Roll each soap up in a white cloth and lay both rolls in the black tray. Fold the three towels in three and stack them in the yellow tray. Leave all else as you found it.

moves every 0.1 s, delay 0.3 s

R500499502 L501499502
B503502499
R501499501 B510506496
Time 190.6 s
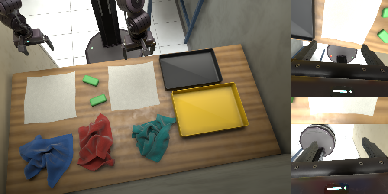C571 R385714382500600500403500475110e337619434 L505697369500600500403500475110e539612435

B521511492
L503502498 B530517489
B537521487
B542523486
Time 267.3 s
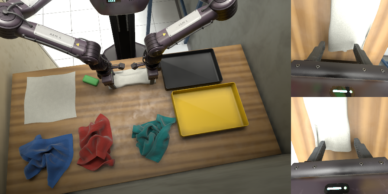C571 R472745357520598503515500401070e395638366 L521745364500600500485500599070e579637389

hold
R500501501501500498500 L500501500
R500503500501500496500 L499503499
R500505499501500494500 L498506499
R501507499501500493500 L497508499
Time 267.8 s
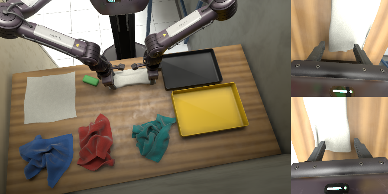C571 R472745357521598503515500401070e395639366 L521745364500600500485500599070e579637389

R501509500501500494500 L497509499
R501508500500500495500 L498509499
R501507500500500497500 L500508500501501500500
R500506501 L501506501
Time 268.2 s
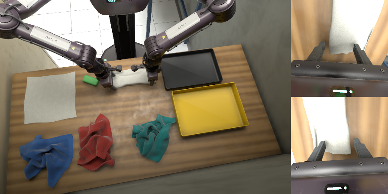C571 R473748356530595506515501401070e389643368 L520748363500600499485501599070e578639387

R500504501 L500504501500500500500
L500503501
R500500501
hold
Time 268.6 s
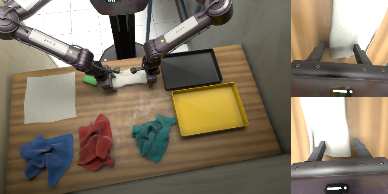C571 R473751356533594506515501401070e388645368 L520751363500600500486500599070e577641386

hold
R500500501500500500497 L500499501500500500497
hold
hold
R500499501500500500497
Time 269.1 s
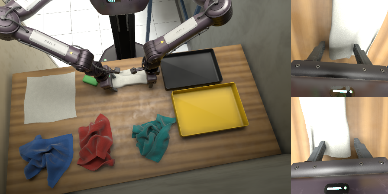C571 R473751356533594506515501401070e388645368 L519752363500600500485500599070e577641386

L500500501499500500497
R501499501499500500497
L501500501500500500497
R500500501500500500497
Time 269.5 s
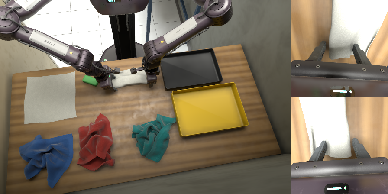C571 R473751356533594506515501401064e388645368 L519752363500600500485500599064e577641386

L500499501500500500497
R500499501500500500497 L500499501
L500500501500500500497
R500500501500500500497
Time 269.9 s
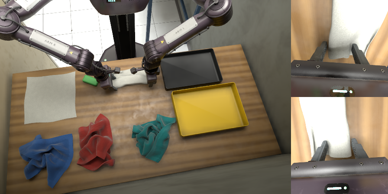C571 R473751356533594506515501401058e388645368 L520752363500600500485500599058e577641386

R500500501 L500499501500500500497
R500499501500500500497
L500500501499500500497
R501499501500500500497 Le497498499
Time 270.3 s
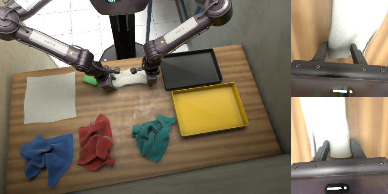C571 R473751356533594506515501401052e388645368 L519752363500600500485500599052e577641386

L500499501500500500497
R500500501500500500497
L501500500500500500497
R500500501499500500497 L501500501
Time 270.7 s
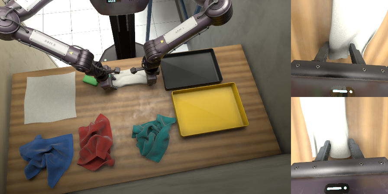C571 R473751356533594506515501401046e388646368 L519752363500600500485500599046e576641386

L500500501500500500497
R500499501500500500497
L500499501500500500497
R500500500500500500497
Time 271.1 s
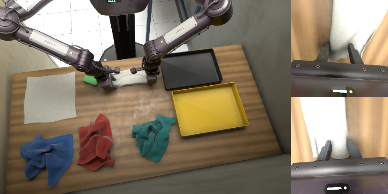C571 R473751356533594505515500401040e388646368 L519752363500600500485500599041e576641386

L501500501500500500497
R500499501500500500497
L500500501500500500497
R500500501500500500497
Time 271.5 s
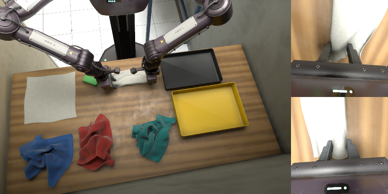C571 R473751356534594506515501401034e388646368 L519752363500600500485500599035e576641386

L500499501499500500497
R501499501500500500497
L500500501500500500497
R500500501499500500497
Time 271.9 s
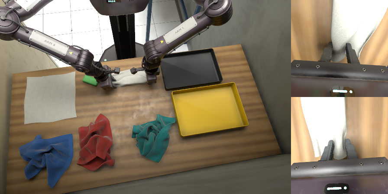C571 R473751356534594506515501401028e388646368 L519752363500600500485500599029e576641386

L500500501500500500497
R500499501500500500497
L501500501500500500497
R500500501500500500497
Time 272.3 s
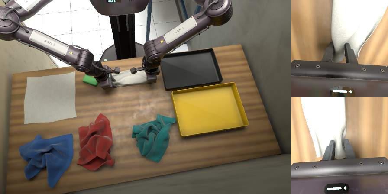C571 R473751356534594505515500401022e388646368 L519752363500600500485500599023e576641386

Re505497498 L501500500500500500497
R500499501500500500497
L500500501500500500497
R500500501500500500497
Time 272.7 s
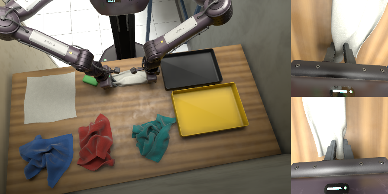C571 R473751356534594506515500401016e388646368 L519752363500600500485500599017e576641386

L500499501499500500497
R500499500500500500497
L500500501500500500497
R500500500499500500497
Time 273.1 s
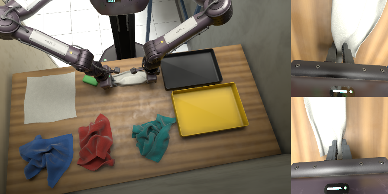C571 R473751356534594506515501401011e389645368 L519752363500600500485500599012e576641386

R500500501 L501500501500500500497
hold
hold
hold
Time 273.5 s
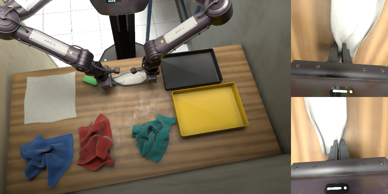C571 R473751356534594505515500401004e388645368 L519752363500600500485500599007e577641386

R500500501500500501507
hold
hold
R500500501500500500500
hold
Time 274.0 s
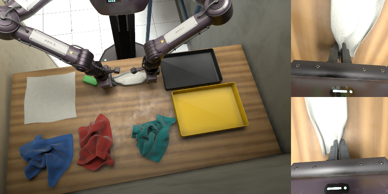C571 R473751356533594505515500401004e389645368 L519752363500600500485500599007e577641386

hold
hold
hold
R500500501500500500490
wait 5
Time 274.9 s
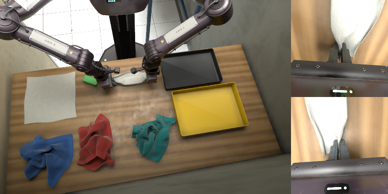C571 R473751356534594506515500401004e389645368 L519752363500600500485500599007e577641386

R500498501 L500499501
R500497501 L500497501
R501495500 L500495501
R501492500 L500493501
R500489501 L500490501
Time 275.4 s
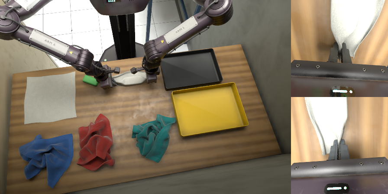C571 R473751356534594506515501401004e388645368 L519752363500600500485500599007e577641386

R500488502 L501488501
R501487501 L501487501
R502485501 L502485501
R503483501 L503483500
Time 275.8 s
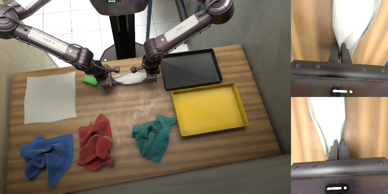C571 R473747356534594506515500401004e387643369 L519748363500600500485500599007e578638387

R503482501 L503482501
R503483501 L503483502
R502486502 L502486502
R502489501 L502490501500500499500
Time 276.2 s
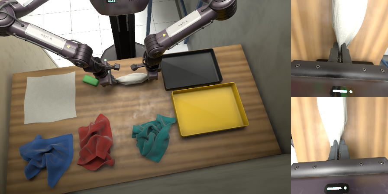C571 R474741356534594505515500401004e387640370 L520742363500600500485500599007e580635389

R501493500 L501493501e498494500
Le499496500
R500499501
hold
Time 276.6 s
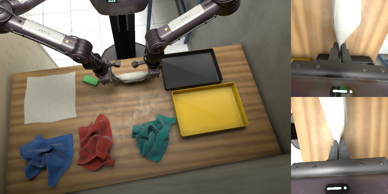C571 R475735356534594505515500401004e386638371 L521736363500600500485500599007e580632391

hold
hold
R500499501
hold
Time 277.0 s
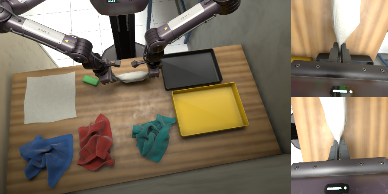C571 R475735356534594506515500401004e386638371 L521736363500600500485500599007e580631391

R502498501 L503498501
R506497501 L506497501
R512495502 L512495501
R519493502e518494491 L519492502
R525490502 L525490503500500501500
R529488502 L529489503
R531489502 L532489502
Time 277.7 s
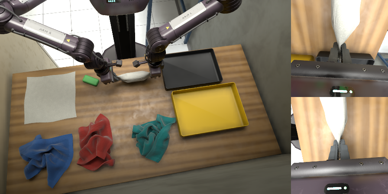C571 R479734356533594506515501401004e391636368 L525734363500600500485500599007e584630394

R532491501 L533490501
R533494499e532497491 L533493500e515498521
R534496498 L534496498e513498520
R536497498499501500500 L536498497e512501518
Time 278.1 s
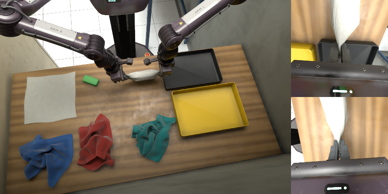C571 R492729356533594506515500401004e402635363 L538730363499600500485500599007e594629405

R537498497 L537498497
R536499497 L537499497
R536499497 L537499496
R536499497500500499500 L536499497
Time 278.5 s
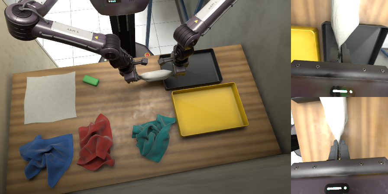C571 R506728355533594505515500401004e414634361 L552728362499600500485500599007e599629412

R536499497 L536499497
R535499496e537502504 L536499497
R535499496 L536499497e505509507
R535499497 L535499497e504508505
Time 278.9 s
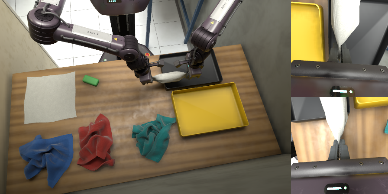C571 R525728353533594505515500401004e433637359 L571728359499600500485500599007e605632421

R533501498 L533501497
R528504498 L529503498
R523507498 L524507499
R519509500 L519509500e501508498
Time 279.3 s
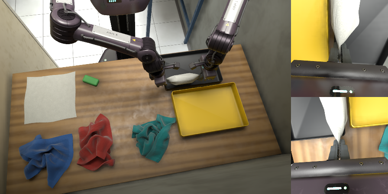C571 R539728351533594505515500401004e446637361 L585729358499600500485500599007e607635424

R514511501 L514511501e501511497
R509513502 L510512502
R505513504 L505513504
R501512507 L501512506e502510501
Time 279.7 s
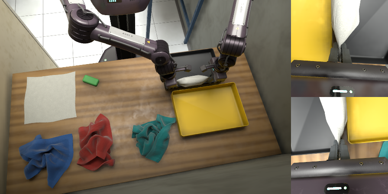C571 R551731350533594505515500401004e457641365 L597732356499600500485500599007e608637426

R498512509 L499511509e503511504
R497511510 L498511511
R496510511 L497510511
R496510512 L497509512
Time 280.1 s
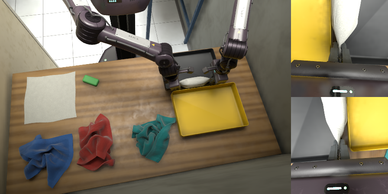C571 R554737351533594505515500401004e461646366 L600738358499600500485500599007e609641426

R496509512 L497509513
R497508513 L497508513e503510508
R497507513 L496507513
R497507513 L497507513
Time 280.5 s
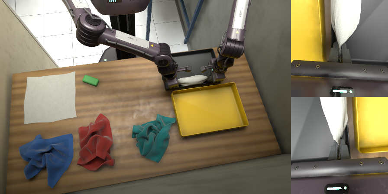C571 R553743356534594505515500401004e461649365 L600744363500600500485500599007e610645431

R497507511 L497507511
R497507510 L497507510
R497507507 L498507508
R497505505 L499505505
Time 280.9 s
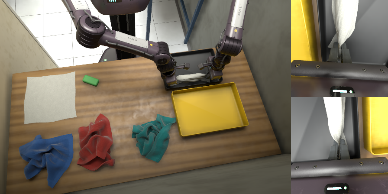C571 R553746361534594505514500401004e460650365 L599747368500600500485500599007e611647434

R498503503 L499503503
R498502502
hold
hold
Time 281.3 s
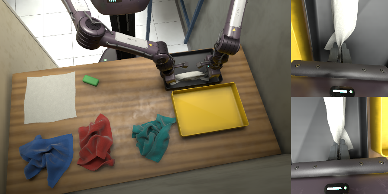C571 R552749364534594505515500401004e460652365 L598750371499600500485500599007e612649436

hold
R499499501500500500500
hold
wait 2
R499499501500500500500
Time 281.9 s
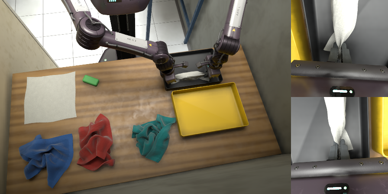C571 R553749364535594505515500401004e460653365 L598751371499600500485500599007e612649436

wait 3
R499500501500500500536 L499500501500500500533
R498501501
R497501500500500501500 L500499501
R497501500
hold
L498498501
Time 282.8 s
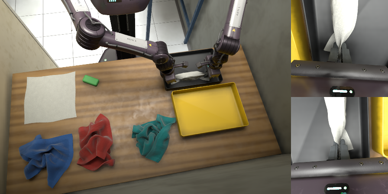C571 R552750364534594505515500401008e460653365 L599751371499600500485500599018e612649436

hold
hold
hold
R499498501
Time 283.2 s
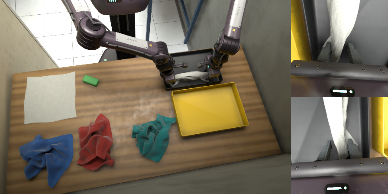C571 R552750364534594505515500401040e460653365 L598751371499600500485500599040e612649436

L499498501
R499498501
L499498501
R498498501
hold
R499499500
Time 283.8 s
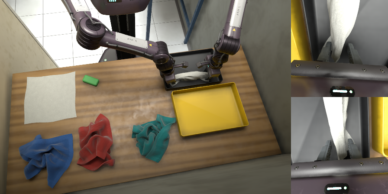C571 R552750364534594505515500401040e460653365 L598750371499600500485500599040e612649437

hold
hold
hold
hold
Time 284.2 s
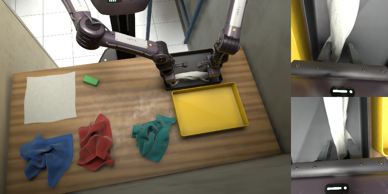C571 R552749364534594505514500401040e460652365 L598750371499600500485500599040e612649437

hold
R498499501 L498498500
hold
R498499501
L499499501
hold
R499498501
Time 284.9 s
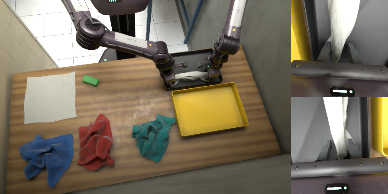C571 R552749364534594505515500401040e460652365 L598750371499600500485500599040e612649436

R498496501 L499497501
R498494500 L499494501
R497490500 L499490501
R496486500 L499486501
R493482500499500501500 L498483501
R490480500499500502500 L497481501
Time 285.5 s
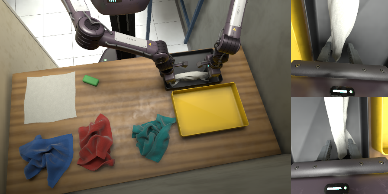C571 R552748364534594505515500401040e459651364 L598748371499600500485500599040e612648437

R486479500500500503500 L496479501
R482480500500500505500 L495479501
R478481500499499507500e497481501 L494479501
R477481499498499507500e497479502 L493479501
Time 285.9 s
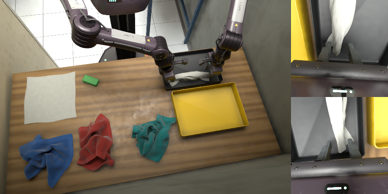C571 R548740364532595504514500401040e455645363 L598741371499600500485500599040e612647440

R478482499499500506500 L493480501
R481485500499500506500 L494484501
R486490500499500504500 L496488500
R491494501500500503500 L497492501
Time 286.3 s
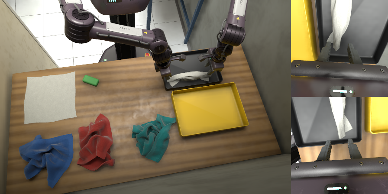C571 R540732363524597503515499401040e453639363 L596733371499600500485500599040e612647441

hold
hold
R499499501
hold
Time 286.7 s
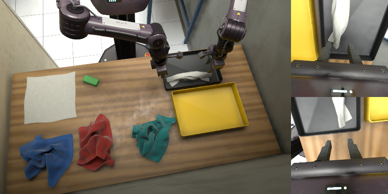C571 R534727363517599503515500401040e452634364 L594728371499600500485500599040e612646441

R498499501500500500540 L498499501500500500526
R493500500500500500540 L494499500
R487500498499500500540 L489499500
R476499495499500501540 L479499500500501500500
R466499493500500502540 L470499499500502499500
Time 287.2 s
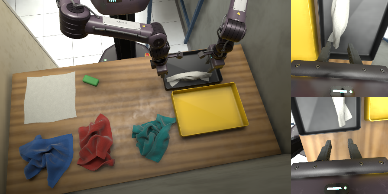C571 R534727363517599503515500401040e452634364 L594728371499600500485500599040e612646441

R458499491500500503540 L464498498500502499500e497493482
R453500490499500503540 L460498497499502500500e494491478
R451500490499500503533e466492498 L458499498499502500500e494489476
R451499491500500504500 L457499499500502500500e491487473
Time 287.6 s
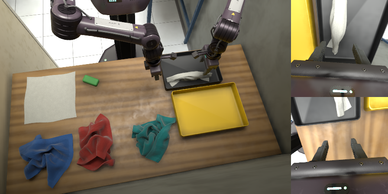C571 R522727361514599502515500401070e440633361 L584728371500600500487500599066e611644435

R451499491500500504500 L458499498500502501500e489487471
R451500491499500504500 L458500498500503500500e488490470
R452499490499500503500 L458499498500503500500e485492468
R452500490500500503500 L458499498500502500500e484493468
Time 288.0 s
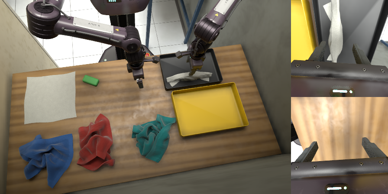C571 R501727356509600501515500401110e423629361 L565728370500600500490500600066e607638424

R452500490500500503500 L458499498500502500500e479487467
R452500490499500504500 L457500498500503501500e475486467
R454501491 L456500497500503502500e475492469
R457501492500500502500 L456501496501504503500e474499469
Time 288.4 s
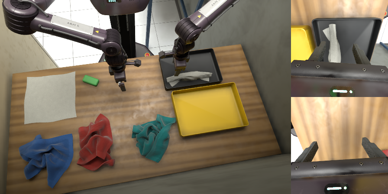C571 R482727352505600500515500401110e411628363 L549728369501600500493500600066e602636414

R461503493500500502500 L454504496501505504500e473502470
R464504494 L453505496501505505500
R465504495 L452505496501505505500
R466504495 L452506495501505506500
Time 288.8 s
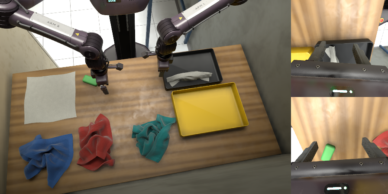C571 R459728348501600500515500401110e394627370 L527728367498600501500499600066e588632397

R467505495 L452506495501506506500
R467505495e477513513 L452506495501506506500e469508479
R467504494e477514514 L453506496501506506500e470508482
R466505494e481510514 L452506495500506507500e470510484
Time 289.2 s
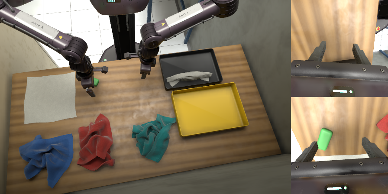C571 R446730346501600500515500401110e385629374 L508731366491600503507497600066e578635389

R467504495e484506514 L452506496500506507500
R468504495 L453506496501505506500e471516487
R468504495 L453506496501505506500e470519488
R468504495e485513514 L453505495500506507500e469515490
